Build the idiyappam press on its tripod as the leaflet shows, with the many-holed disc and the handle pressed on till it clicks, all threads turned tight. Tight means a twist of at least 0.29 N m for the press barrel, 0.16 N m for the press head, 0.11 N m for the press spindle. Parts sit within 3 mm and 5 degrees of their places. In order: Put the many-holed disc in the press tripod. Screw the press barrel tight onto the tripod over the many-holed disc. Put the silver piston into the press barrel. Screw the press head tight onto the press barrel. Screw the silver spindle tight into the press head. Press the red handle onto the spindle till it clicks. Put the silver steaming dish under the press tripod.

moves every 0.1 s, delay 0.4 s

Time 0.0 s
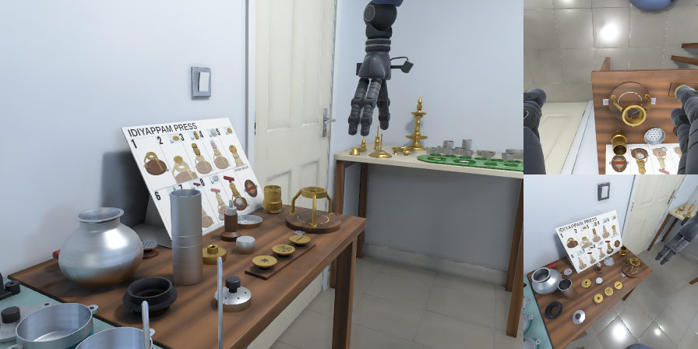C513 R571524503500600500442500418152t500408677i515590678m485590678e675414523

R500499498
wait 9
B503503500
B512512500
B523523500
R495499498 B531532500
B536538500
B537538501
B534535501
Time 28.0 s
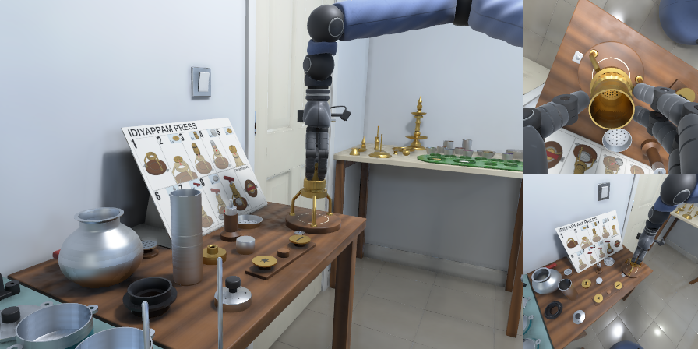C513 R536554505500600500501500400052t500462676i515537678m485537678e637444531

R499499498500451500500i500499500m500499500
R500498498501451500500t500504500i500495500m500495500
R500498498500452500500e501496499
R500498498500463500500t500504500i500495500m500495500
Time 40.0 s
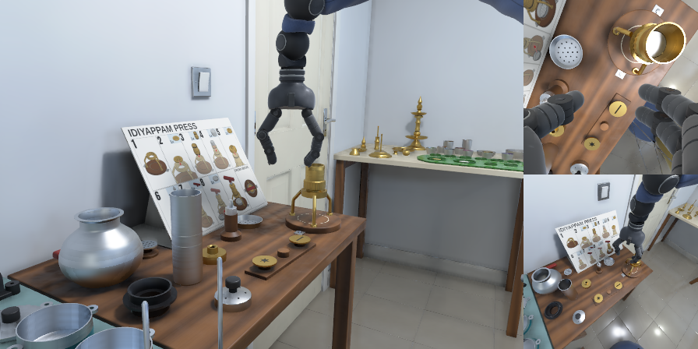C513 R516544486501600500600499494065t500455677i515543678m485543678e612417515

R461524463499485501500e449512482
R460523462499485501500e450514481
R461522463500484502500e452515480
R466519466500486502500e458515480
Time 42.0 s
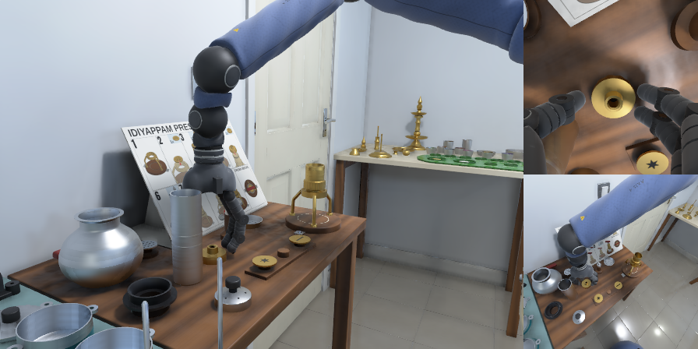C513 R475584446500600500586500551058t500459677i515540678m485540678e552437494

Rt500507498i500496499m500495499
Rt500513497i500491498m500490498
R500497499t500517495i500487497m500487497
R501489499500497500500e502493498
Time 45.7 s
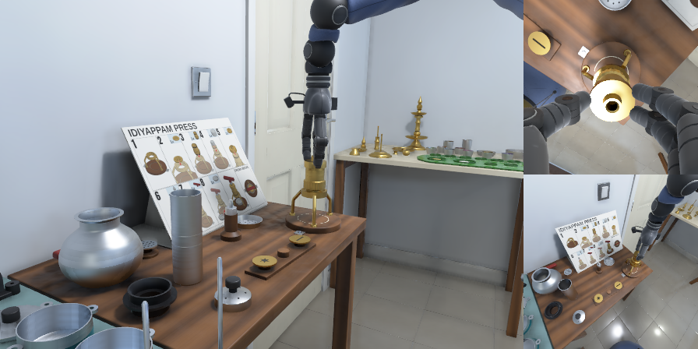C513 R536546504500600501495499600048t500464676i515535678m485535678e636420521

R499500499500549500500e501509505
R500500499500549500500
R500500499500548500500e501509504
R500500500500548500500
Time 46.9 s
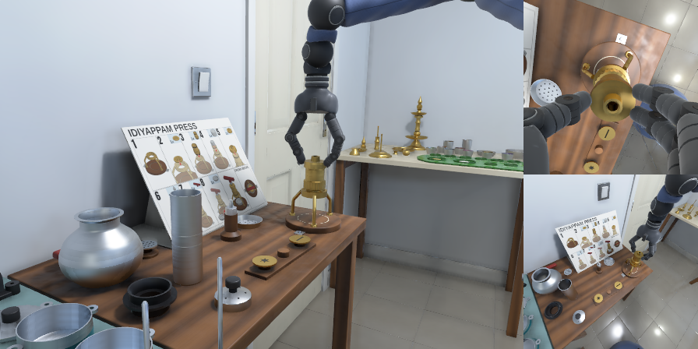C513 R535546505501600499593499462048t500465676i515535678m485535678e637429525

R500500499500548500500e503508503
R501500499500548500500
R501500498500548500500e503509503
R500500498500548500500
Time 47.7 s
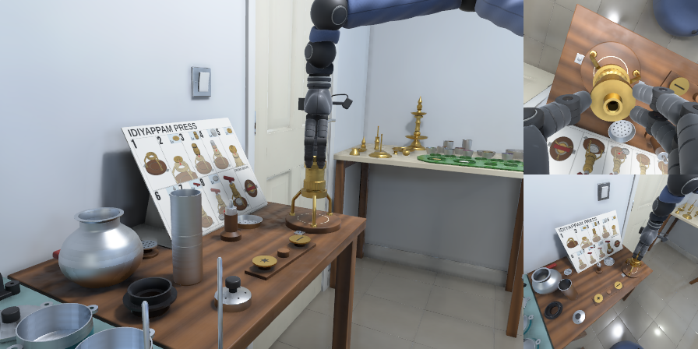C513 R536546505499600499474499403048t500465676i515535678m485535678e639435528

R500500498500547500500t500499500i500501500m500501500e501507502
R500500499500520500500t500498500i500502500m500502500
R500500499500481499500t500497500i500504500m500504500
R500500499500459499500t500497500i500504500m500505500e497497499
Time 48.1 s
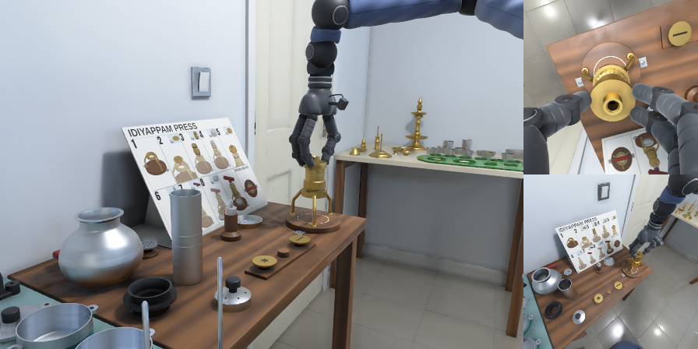C513 R536547505499600500412499453049t500464676i515535678m485535678e640438529

R499499499500452500500t500495500i500505500
R500498499500452500500t500497500i500502500m500502500e500496499
R500499499501452500500
R499499499501453500500e498495498
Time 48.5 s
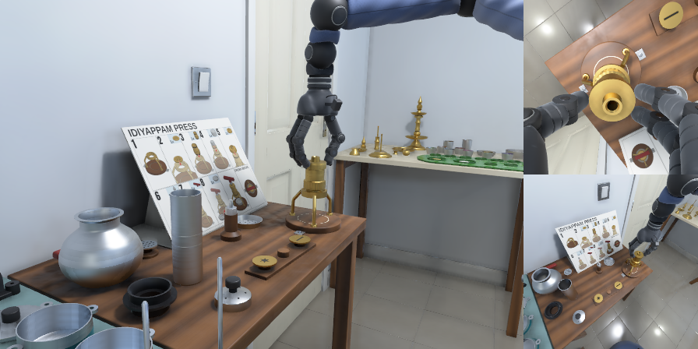C513 R536547505500600499413500451055t500461677i515538678m485538678e639438529

R499499499500452500500
R499498499500452500500e501497499
R500498499500453500500
R499498498500453500500e501496499
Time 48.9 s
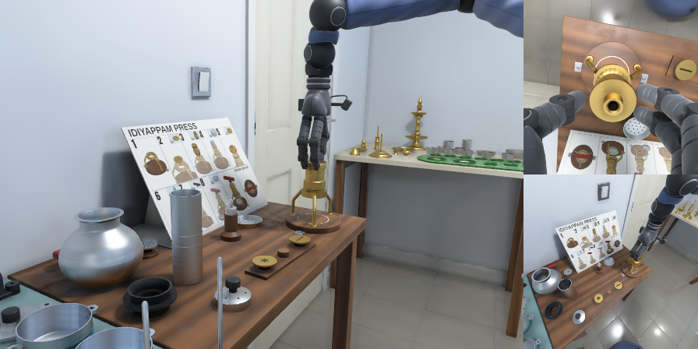C513 R536547505500600500476500403061t500458677i515541678m485541678e638435528

R499499498500453500500
R499499497500452500500e499495498
R499499497500452501500
R500498498500452501500e501495498
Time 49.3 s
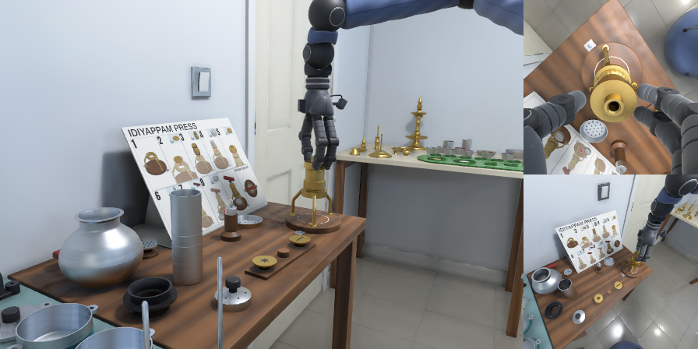C513 R536547505500600500539500408061t500458677i515541678m485541678e638433527

R501499498500453500500
R500499497500453500500
R500499497500453500500e500496498
R500499498500453501500
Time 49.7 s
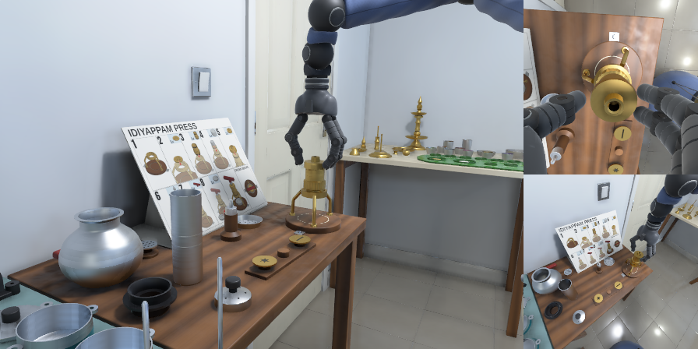C513 R535547505500600499590500457061t500458677i515541678m485541678e637431526

R501499498500453501500e501495497
R501499497500452500500t500504500i500496500m500496500
R501498497501452500500t500505500i500495500
R500498498500453500500t500505500m500496500e500496498
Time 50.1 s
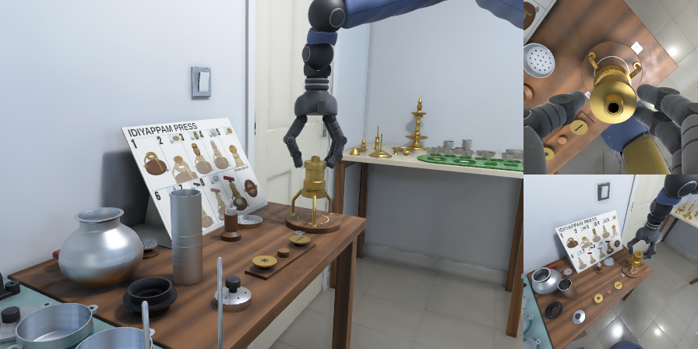C513 R535548504500600500596500527061t500458677i515541678m485541678e636428525

R501498499500467500500t500505500i500500501m500501500
R500499499500486500500t500505500i500501500
R500499498500497500500t500504499i500496499m500497500
Rt500509498i500491498m500491499
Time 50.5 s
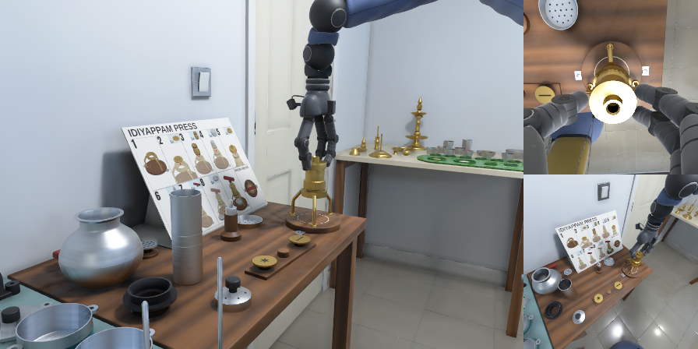C513 R535548504500600500554500584054t500461677i515538678m485538678e636425523

Rt500515495i500487497m500485497
R500499499500515500500t500515496e504517509
R500499499500534500500t500516496i500487498
R500499500500545500500m500486497
R500498499501547500500
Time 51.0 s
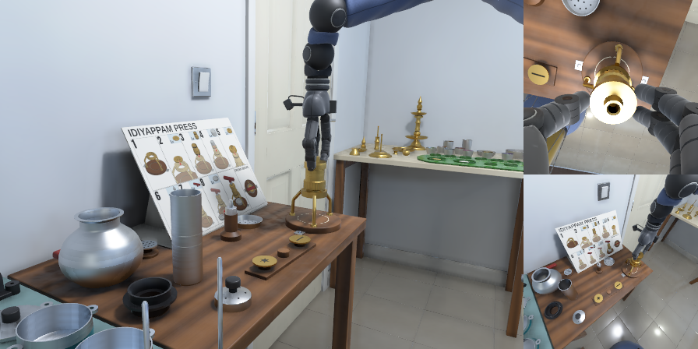C513 R535548504500600500535500594051t500464677i515538678m485538678e636424522

R500499499501548500500
R499499499500547500500e500507503
R500498499500547500500
R500499499500547499500e499502501
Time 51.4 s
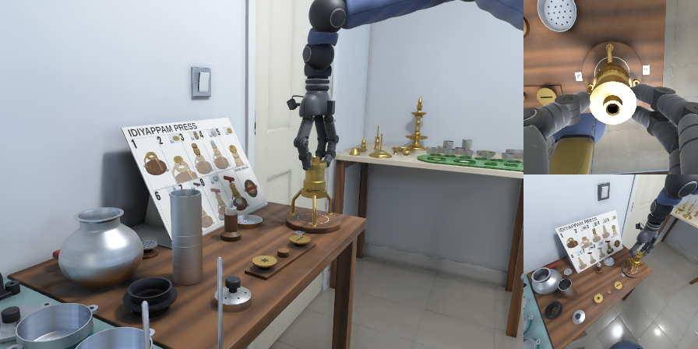C513 R535548504500600499571501571049t500465676i515536678m485537678e637430525

R500499499500546499500e499499500
R500499499500547500500
R500499499501547500500e502506503
R500499499500547500500
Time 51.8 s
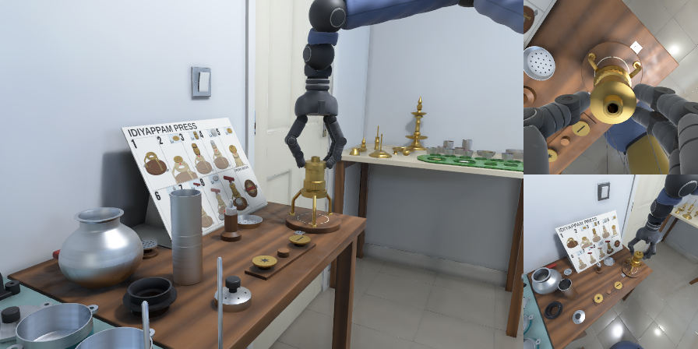C513 R535548505499600500600501498049t500465676i515536678m485537678e637432527

R500499499500548500500e501508503
R500499499500548500500
R500499499500548500500e501506502
R500499499500547500500
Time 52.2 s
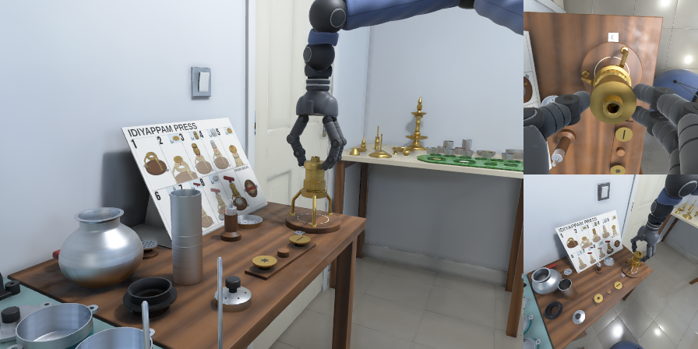C513 R535548505500600500580500440049t500465676i515536678m485537678e638433527

R500499498500547500500
R500499499500548500500e502507503
R500499499500548500500
R500499498500548500500e502507503
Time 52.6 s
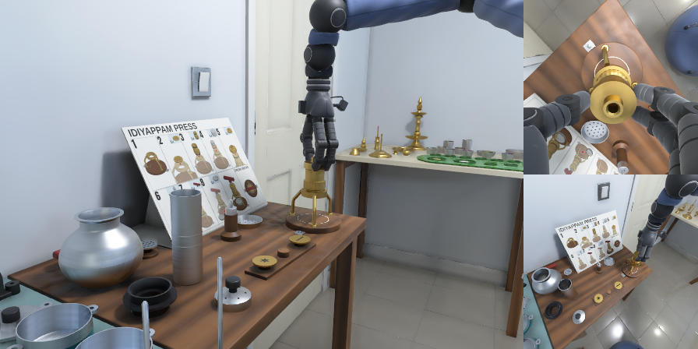C513 R536548505500600500520500402049t500465676i515537678m485537678e638435528

R500499498500548500500
R499499498500548500500e503507503
R499499499500547500500
R500499498500548500500e503506502
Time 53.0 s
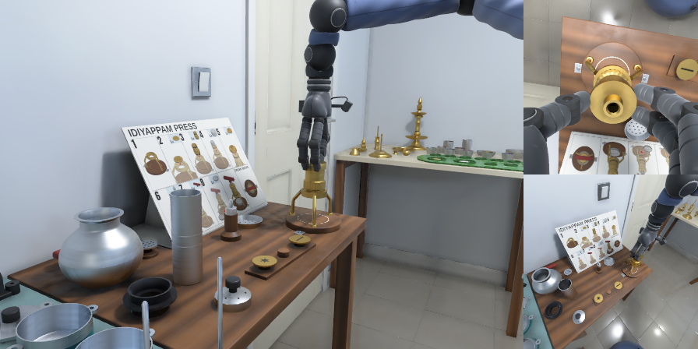C513 R536548505500600500450500414049t500465676i515537678m485537678e638438529

R500499498500548501500
R499499499500548501500t500509498i500493499m500492499e503506502
R499499499500548500500t500502500i500499500m500499500
R499499499500541500500t500499500i500501500m500501500
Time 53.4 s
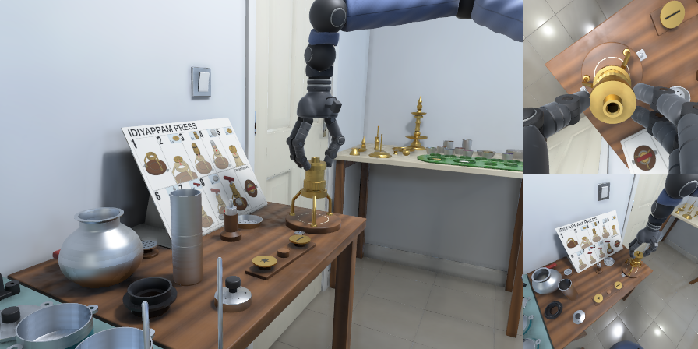C513 R536548504501600500403500477049t500465676i515536678m485537678e638440530

R500499499500508500500t500498500i500503500m500503500
R501499499500473500500t500497500i500504500m500504500e502497499
R501499499501457500500i500504500m500504500
R500498499501454501500t500498500m500502500
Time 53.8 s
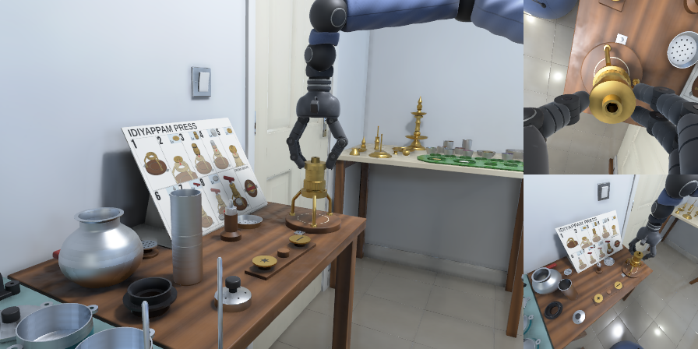C513 R536548504500600499408500540051t500463677i515536678m485537678e638441530

R500498500500453500500t500498500e502499500
R500498500500453500500
R500498499500453500500e501496499
R500499499500453500500t500499500
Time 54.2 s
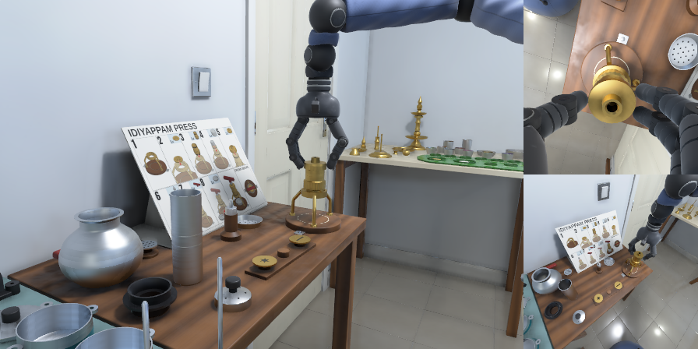C513 R536548504500600500402500520058t500460677i515540678m485540678e638441530

R499498499500452500500e500497499
R499499499500452500500
R499498499500452500500e500495498
R500498499500452500500
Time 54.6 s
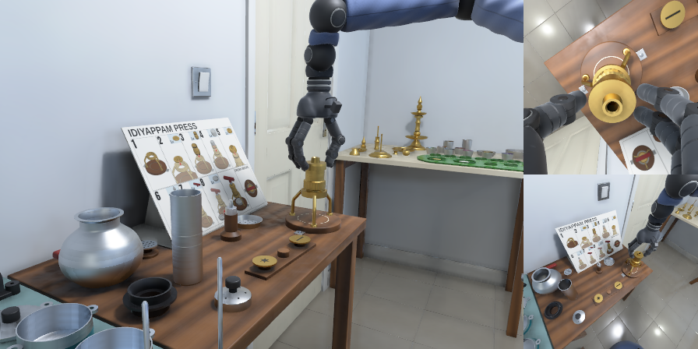C513 R536548505500600500418500443060t500458677i515541678m485541678e639439530

R499498499500452500500e500496499
R499499498500452501500
R499499498500452501500e500498499
R500499498501451500500
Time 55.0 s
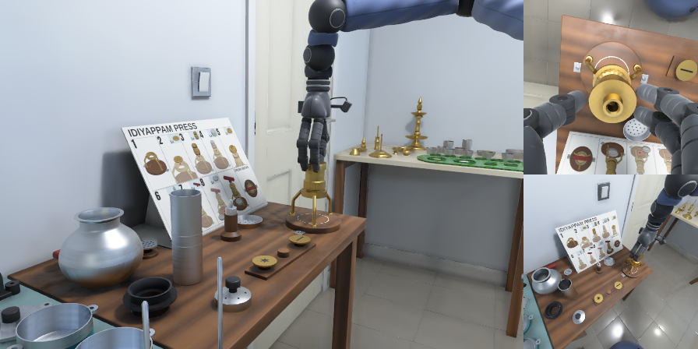C513 R536548505500600499468499405061t500458677i515541678m485541678e638437529

R500498498501452500500e499495498
R499498498500453500500
R499498498500452500500t500503500i500497500m500498501e500495498
R500499497500452500500t500505500i500495500m500495501
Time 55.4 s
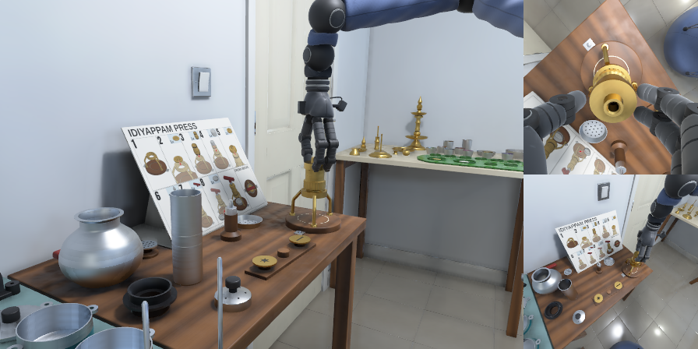C513 R535548505500600499539499408061t500458677i515541678m485541678e638435528

R500498497500452500500t500505500i500494500m500495500e500496498
R500498498500466501500t500505500i500494500m500494500
R500498499500486501500t500506500i500500499m500499500
Rt500504499i500496499m500496499
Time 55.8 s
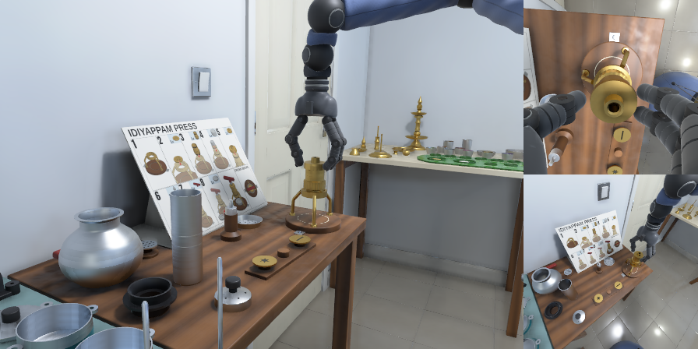C513 R535548505500600500591500458060t500458677i515541678m485541678e637432527

Rt500510497i500491498m500491498
Rt500515495i500486497m500486496
R500499499500514500500t500515496i500486497
R500498499500534500500t500516496i500486497m500485497e500504502
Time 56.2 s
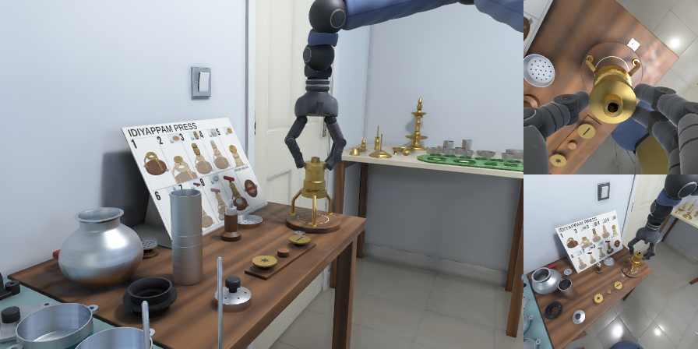C513 R535548504500600500600500506052t500463677i515538679m485538679e637431526

R500498500500544500500m500486497
R500498499501546499500
R500498499500547499500t500515496e500507503
R500499499500548500500
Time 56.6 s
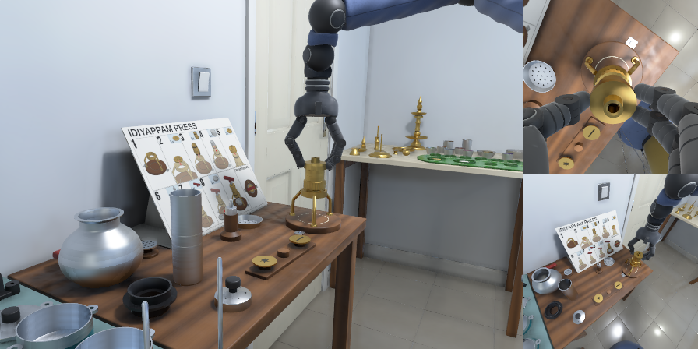C513 R535548505500600499599500490050t500465676i515537678m485537678e637432526

R501498499500547500500e503507503
R501498499500546500500
R501498499500547500500e502506502
R501498499500547500500
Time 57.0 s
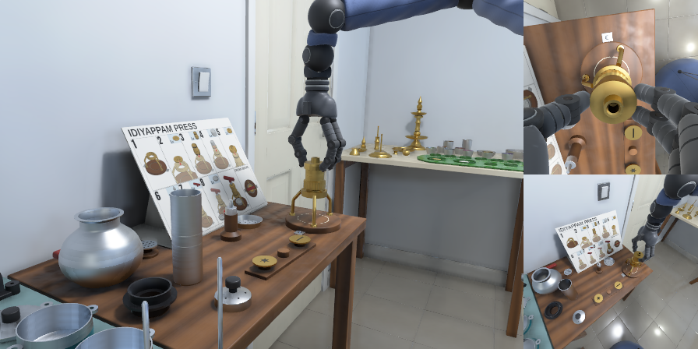C513 R535548505500600500569500428050t500465676i515537678m485537678e637433527

R500498498500547500500
R500498498500547500500e501508503
R500498498500547500500
R500498498500547500500e501506502
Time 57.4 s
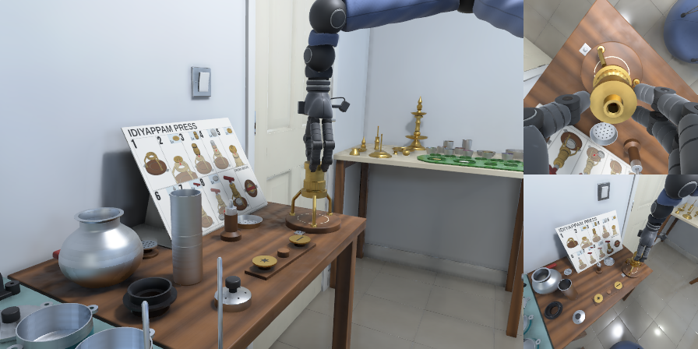C513 R536549505500600500505500400050t500465676i515537678m485537678e638436528

R500498498500547500500
R500498498500546500500e502506502
R500498498500547500500
R500498498500547500500e502505502
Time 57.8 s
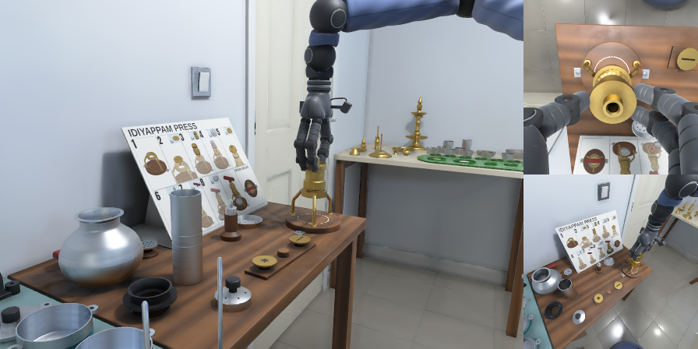C513 R536549505500600500432500427050t500464676i515537678m485536678e638439529

R500498498500547500500
R500498498500546500500e502505502
R499498498500543500500e502493498
R500498498500539500500e501491497
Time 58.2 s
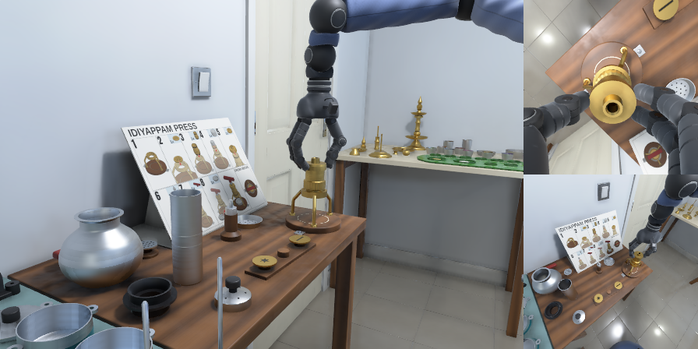C513 R536549505500600500401500489050t500464676i515536678m485536678e638440530

R500498498500532500500
R500499499501526500500
R501500500501516500500e503503501
R502500500500507501500t500516496i500491498
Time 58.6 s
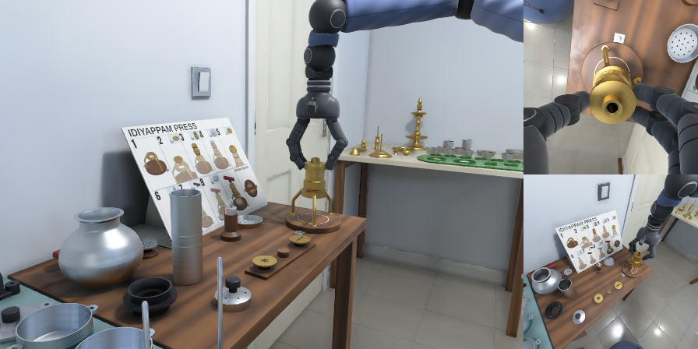C513 R536549504500600500410501545049t500464676i515536678m485536678e638439530

hold
hold
Rt500513497i500492498m500490498
R501500499t500505499i500497499m500496499
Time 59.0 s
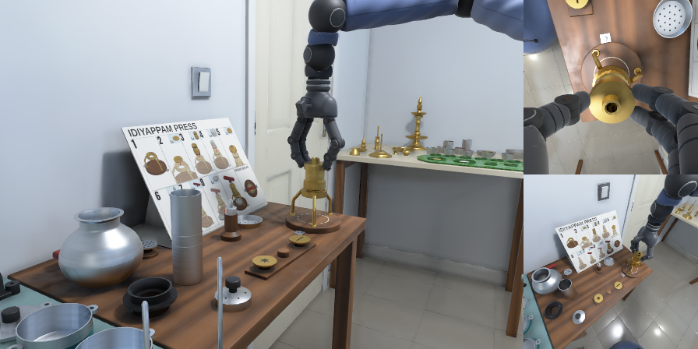C513 R536548504500600499428500570048t500464676i515534678m485536678e638439529

R501499499t500499500i500501500m500501500
R501496499500499500500t500498500i500502500m500502500
R500488499500491500500t500497500i500503500m500503500
R500479498501481500500t500502500i500499500m500498500
R499472497501469500500t500509498i500493499m500493499e501483493
R496471496500460499500t500515497i500488498m500488498e498478491
R489477493500456499500t500504501i500496501m500496501e489470487
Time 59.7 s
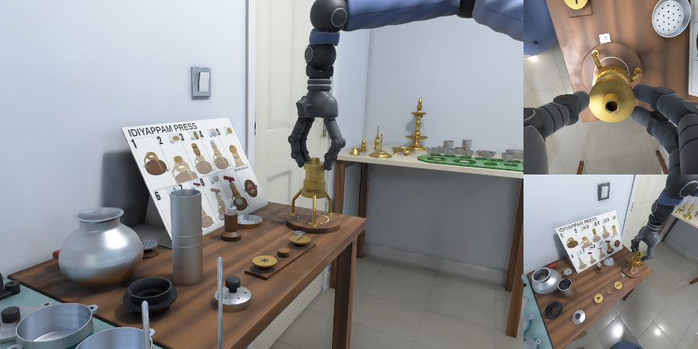C513 R536547504500600499427500568052t500462676i515537678m485537678e639438529

R480487490500456500500t500501502i500497501m500497501e480473487
R469497486500456500500t500499501i500501501m500500501e468483491
R463506482500456500500t500508498i500494499m500494499e459491493
R460511481500457500500t500503500i500498500m500498500e455494493
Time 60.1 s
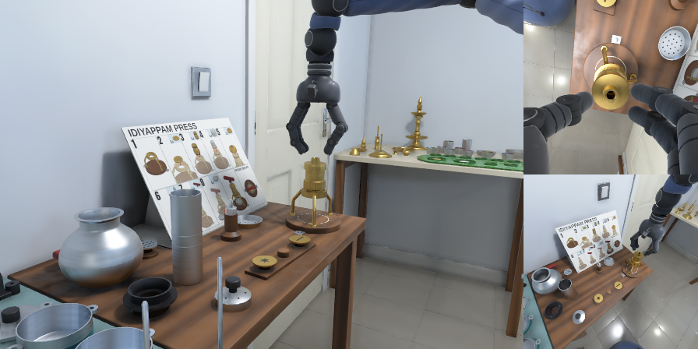C513 R535536503500600500403500524035t500472674i515529677m485530677e638428525

R460513481500458501500t500498501i500499500e457502496
R460515481500458501500e457508497
R459517481500457501500e455506494
R458518481500455501500e453503489
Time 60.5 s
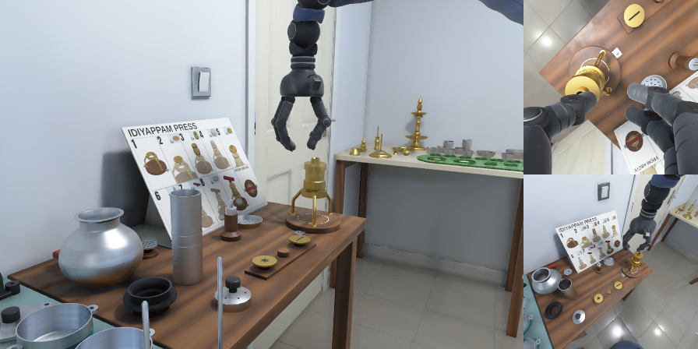C513 R523536498500600500406500466033t500473676i515529678m485528678e625422521

R458517481500456501500e454502487
R460516481500456501500e457508489
R462515481500456501500
R470512485500463502500
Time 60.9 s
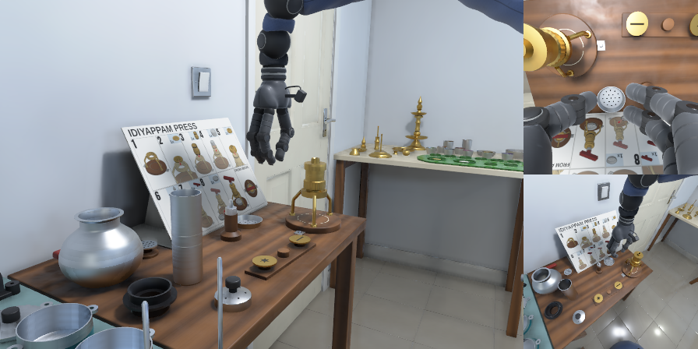C513 R505543490501600500446500416033t500471677i515527678m485527678e605422516

R479509489500472502500
R490504493500484501500
hold
hold
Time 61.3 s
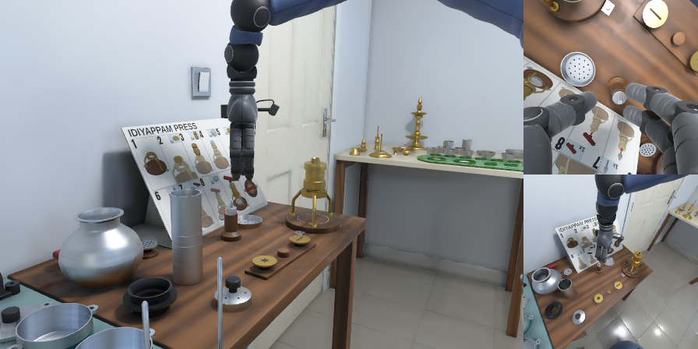C513 R488551481501600500510500400034t500471677i515527678m485527678e585423509

hold
hold
R500519498e496526512
R501538498e492540517
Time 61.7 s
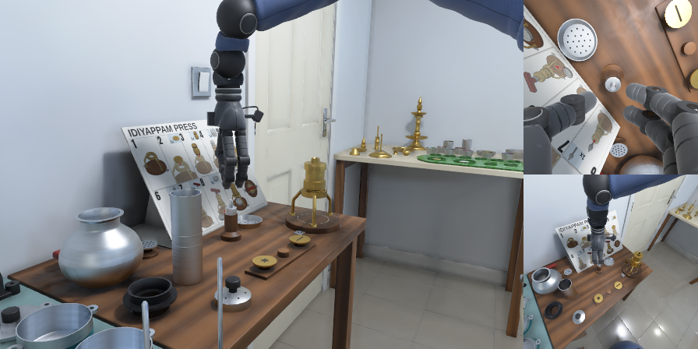C513 R482554478500600500537500407034t500471677i515527678m485527678e579424506

R501539500e492532512
R501524499t500504500i500497500m500496500
R501513497t500505500i500496500
R501508497t500505500m500495500
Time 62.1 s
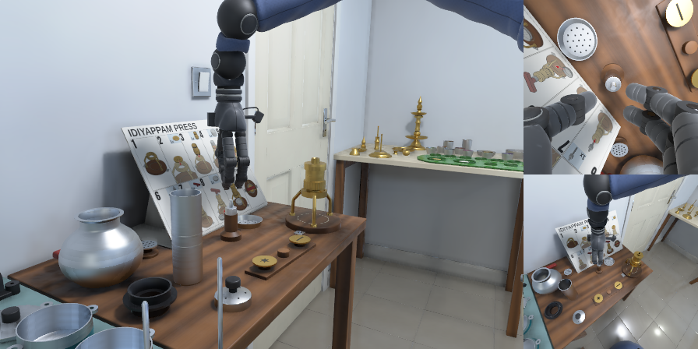C513 R482556478500600500536500407034t500471677i515527678m485527678e578427508

R500504498t500505500i500496500m500495500
R500502499t500505500i500496500m500495500
Rt500505500i500496500m500495500
Rt500499500i500496500m500495500
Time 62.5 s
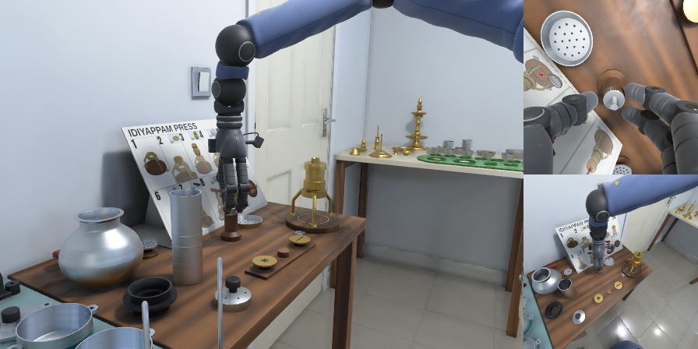C513 R482570478500600500536500407029t500474677i515525678m485525678e575437511

Rt500505498i500497499m500497499
Rt500511496i500494498m500493497
R500498499t500516494i500491497m500491496
R500491499
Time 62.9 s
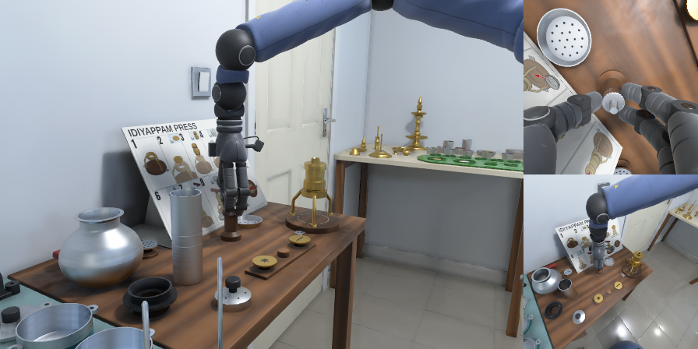C513 R482571478500600500536500407019t500479677i515522678m485520678e575438511

R500483499t500514494i500489496m500489496
R501476498t500514495
R501473498e505486496
R500471499e505484495
R500470499500499500500
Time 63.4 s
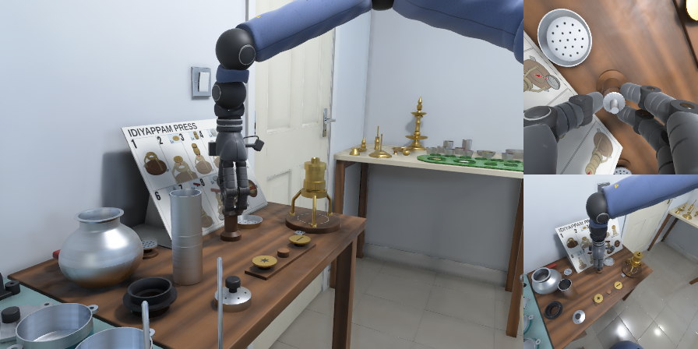C513 R482570478500600500536500407017t500481676i515521678m485519678e575437511

R502473500500493500500
R505475502500485500500
R512475505500473500500
R519476508500463500500e519478496
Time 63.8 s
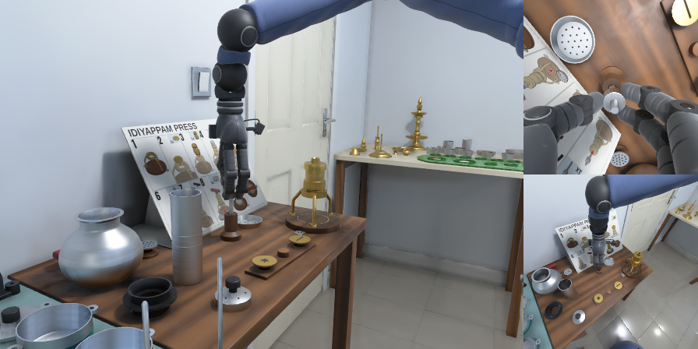C513 R482559478500600500536500407016t500481676i515521678m485519678e578431510

R526478511500459499500e525477497
R529479514501458500500e530480499
R532481515500457500500e533482500
R533481514500458500500
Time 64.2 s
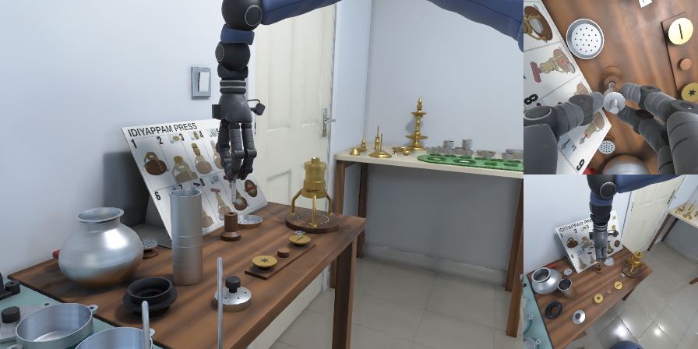C513 R485548480499600500557500418016t500481676i515521678m485519678e584424509

R533480512500458499500
R533480512500457499500e533483497
R532480512500457500500e534483496
R534480511501457500500
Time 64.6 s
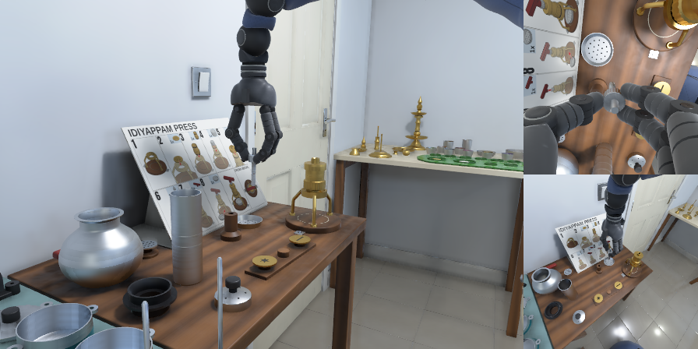C513 R499539487499600499597500475016t500481676i515521678m485519678e602412509

R534480511501458500500
R534481512500458499500e533488494
R532481512500458499500e532488492
R530483510500457499500e530492495
